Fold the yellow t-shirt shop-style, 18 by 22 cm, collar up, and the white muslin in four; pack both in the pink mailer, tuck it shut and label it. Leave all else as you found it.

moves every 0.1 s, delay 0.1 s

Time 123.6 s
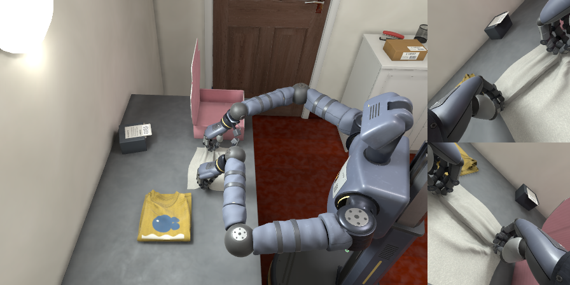C545 R499762501499600500400499492000t516544622i522556625m504554624r488552622l472554609e595716541 L494761453500600500597500476000t517457623i522443625m505446624r487449622l473446610e519720366

R502488500500500503500 L502488499501500502500
R502488500m500498499 L502489499501500502500
R501490499500500502500m500497499 L501490499500500502500
R501492500 L501491500500500502500
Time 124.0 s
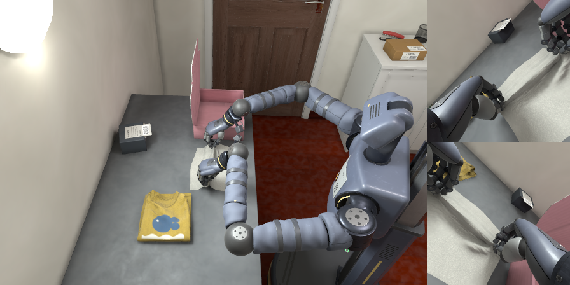C545 R500757501497600500400497492000t516544622i522556625m504555624r488552622l472554609e596714542 L495756453497600501597503476000t517457623i522443625m505446624r487449622l473446610e519718366

R501495501 L501494500
R501497500i499491497
hold
hold
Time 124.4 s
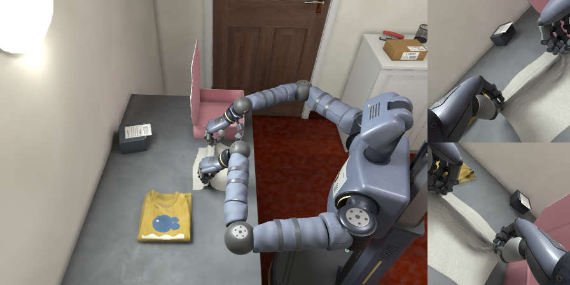C545 R500754501495600500400495492000t516544622i522556625m504554624r488552622l472554609e597713543 L495753453495600501597505476000t517457623i522443625m505446624r487449622l473446610e518717366

Rl500499500
R500498500500500501500t501512495 L500498499
R500494498 L500494498500500501500
R500489497500500501500 L500489497501501502500
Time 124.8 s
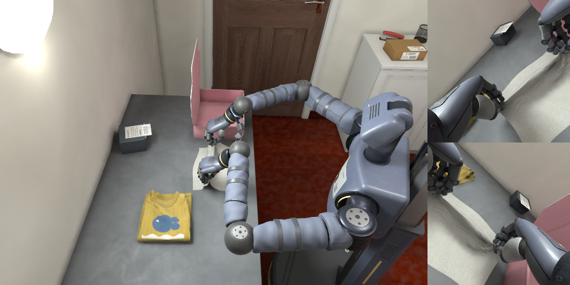C545 R500753501495600500400495492000t516544622i522556625m504554624r488552622l472553609e597713543 L495753453495600501597505476000t517457623i522443625m505446624r487449622l473446610e518717366

R499486496500500502500 L499487497501501502500
R499485496500499503500 L499485496501500502500e500491497
R499484496 L499484496501500502500e500490497
R498482496499500502500 L498483496500500503500e499489495
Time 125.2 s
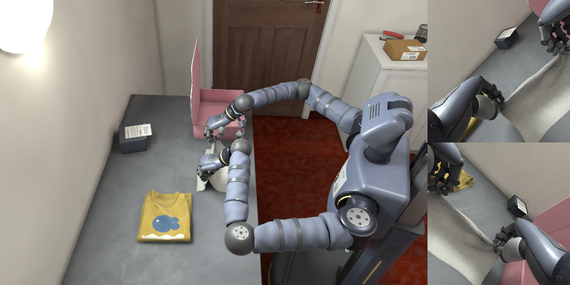C545 R499747499491600500401491491000t516544622i522556625m504554624r488552622l472553609e597711543 L494747451492600502597508475000t517457623i522443625m505446624r487449622l473446610e518714364

R498482495499500503500e499490499 L497483495500500503500
R497482495500500503500e499488499 L497482494501500503500
R497482496500500503500e499492499 L497482495501500503500
R497484495500500503500 L496484496501500502500
